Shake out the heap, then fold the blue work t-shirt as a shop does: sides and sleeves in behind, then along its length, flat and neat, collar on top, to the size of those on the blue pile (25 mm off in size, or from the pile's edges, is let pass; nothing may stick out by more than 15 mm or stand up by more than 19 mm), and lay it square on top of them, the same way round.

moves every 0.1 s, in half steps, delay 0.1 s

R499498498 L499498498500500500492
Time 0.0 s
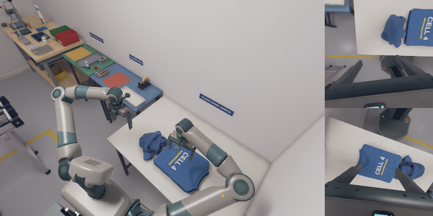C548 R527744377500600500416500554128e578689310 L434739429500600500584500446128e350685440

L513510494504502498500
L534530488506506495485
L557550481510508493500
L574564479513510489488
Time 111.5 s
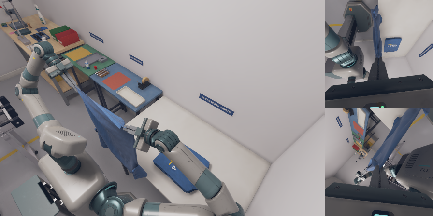C548 R456669370430545555465546418003e556675277 L382669433553576461560499580002e293683449

R472502465497486495500 L477514471
R468510462 L482518477500500500500
R471518463499496498500 L488522486
R476526469 L494526492
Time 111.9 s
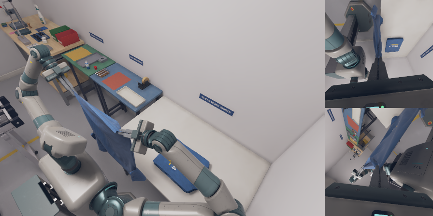C548 R451670365427548549472545415003e556674280 L379672429553575461559500580002e292687448

R488536479 L497530495
R496544491 L501534497
R500544496 L501532497
R501538497 L501528497
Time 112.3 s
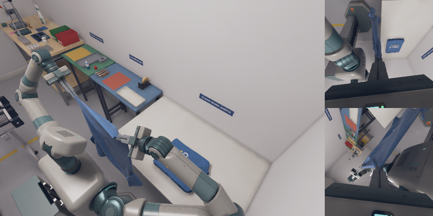C548 R449677362427548549473545415003e557676277 L378678428553575461559500580002e290691447

R500524496 L498516496
L498508496
hold
R498500496
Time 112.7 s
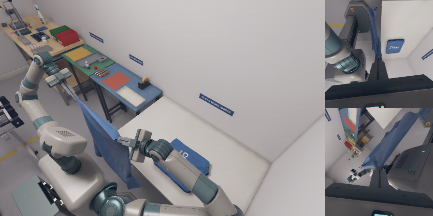C548 R449681362427548549473545415003e557679276 L378681428553575461559500580002e288694446

hold
hold
hold
hold
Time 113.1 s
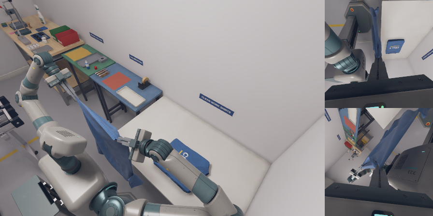C548 R449681362427548549473545415003e557678276 L378681428553575461559500580002e288694446

hold
hold
B502500500
B511500500
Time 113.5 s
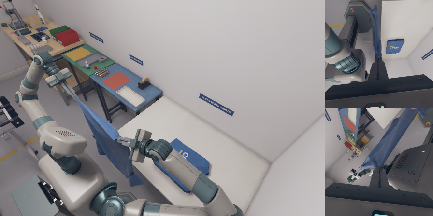C548 R449681362427548549473545415003e557678276 L378681428553575461559500580002e288694446

B524500500
B536500500
B546500500
B552500499
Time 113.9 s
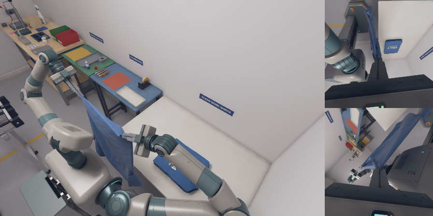C548 R454681367427548549473546415003e563679283 L383681434553575461559499581002e294694453

B554500499
B553500500
R496498491500500500500 B548500500
B539500500
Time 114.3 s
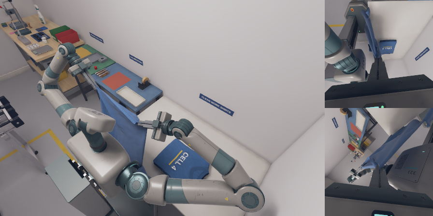C548 R473681388427548549473545415003e578679300 L402681455552575461560501580002e310694470

B528500500
B516500500
hold
hold
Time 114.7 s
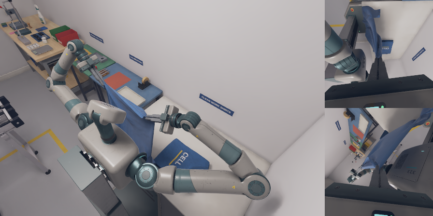C548 R480681396427548548473544415003e587678309 L409681463552575461560501580002e319694480

hold
hold
hold
hold
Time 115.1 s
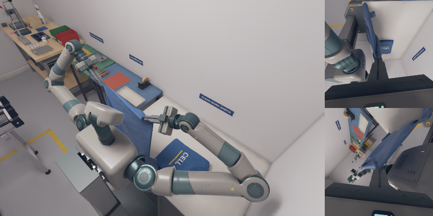C548 R479681395427548549473545415003e587679309 L408681461553575461560500580002e319694480

hold
hold
hold
hold
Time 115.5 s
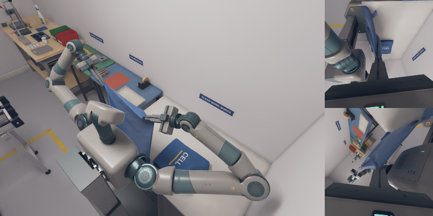C548 R479681395427548549473545415003e587679309 L409681462553575461560500580002e319694480

hold
hold
hold
hold
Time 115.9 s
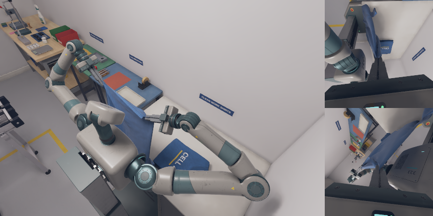C548 R479681395427548549473545415003e587679309 L409681462553575461560500580002e319694480

R506502504498502501500 L505504502
R512508512496504502500 L512510512503500501500
R523516524495508504500 L522516523504500500500
R531520532494510505500 L531520532504498500500
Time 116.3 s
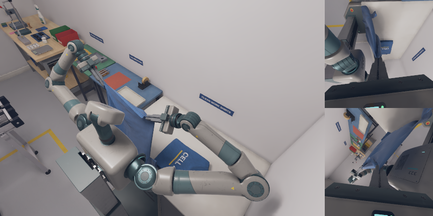C548 R481682397427548549471543415003e587679309 L410682463552576461560500580002e319694480

R539526539491512509500 L537528540507498501500
R544530545489514510500 L542534544507498501500
R548536552489516510500 L546540549509498500500
R550540556487516511500 L550542551509498500500
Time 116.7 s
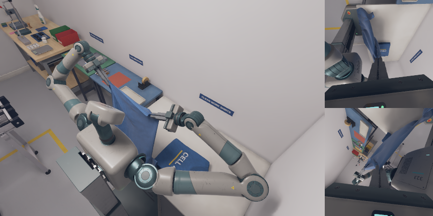C548 R487687405428547551463537415003e588683310 L416687471552577464559498581002e321693482

R551544555487516511500 L550544551510498502500
R551546555487518511500 L548546552510498502500
R551546553487518511500 L548548552510498502500
R550548551487518509500 L547548550509498500500
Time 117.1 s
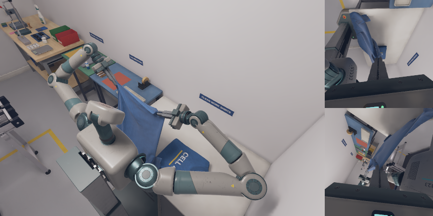C548 R496695415430546555453528416003e589688311 L425696480551580468559494581002e323691484

R549548550487518509500 L547550550509498500500
R546550549487518511500 L544552550509498500500
R546552549487516511500 L543554548509498500500
R544554545487514511500 L543556546509496500500e517490512
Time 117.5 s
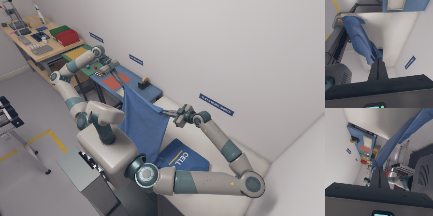C548 R504703424433547558443518420003e590692313 L433705489551581472558491581002e327690487

R544556545489514510500 L542556544509498500500
R543558543488516508500 L540558545509498500500
R543560542488516508500 L539560543509498500500
R543562542488516508500 L539562543509498500500
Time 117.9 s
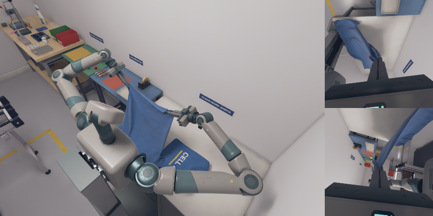C548 R512713433435547560436508424003e590697316 L440715498551583476558488581002e330689489

R541564542489514510500 L538564541507498501500
R541566542491514509500 L538564541507498501500
R540566541491514509500 L538564541507498501500
R541568538488514508500 L538566541509498500500
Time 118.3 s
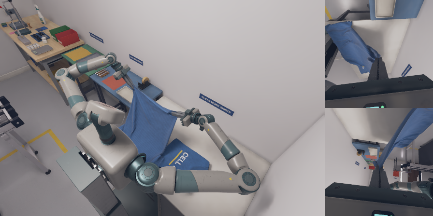C548 R519725441437547562430500429003e591702319 L447727506550584480557485581002e334689492

R541568538488514508500 L537566540509498500500e531492518
R539568539488516508500 L535566541509498500500e534494519
R539570539489516510500 L535564541509498500500
R539568539489516510500 L535566541507498501500
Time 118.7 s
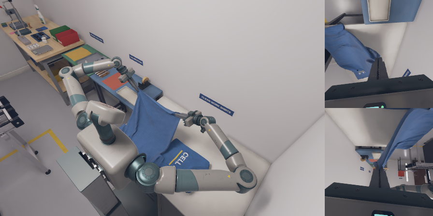C548 R525737448440548564424491435003e591707323 L454738513550585484557482580002e339688495

R539568539489514510500 L538566541507498501500
R540568541488514508500 L538566541507498501500
R542568540488514508500 L538566541509498500500
R540566541490514507500 L537564540509498500500
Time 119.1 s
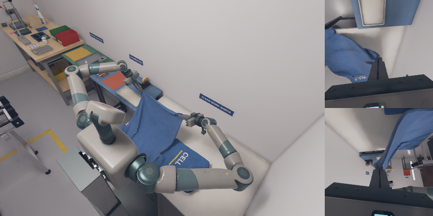C548 R532749455442549565420483443003e590712327 L460750521549586487556480580002e346689499

R539566539491514509500 L535564541509498500500
R539564539491514509500 L536562542507498501500e553504523
R541566538489516510500 L536564542507498501500
R542566540488516508500 L538562541509498500500
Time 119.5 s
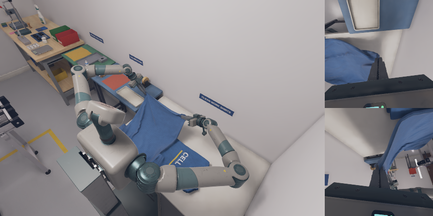C548 R539761463445550567417475450003e589718333 L467762528549587491556477580002e354690503

R540566541488514508500 L537564540510498502500
R540564541490514507500 L537562540
R536562538491514509500 L537562540507498501500
R535560534490514507500 L534558537507498501500
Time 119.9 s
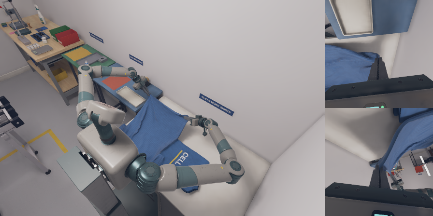C548 R546772470448552567415467459003e588723339 L473774536548588495555474579002e363692507

R533554531492512506500 L529552532507498501500
R527546527492510506500 L525544528506498499500
R523538520494508505500 L519534522506500499500
R517528516495506504500 L515526517e535508507
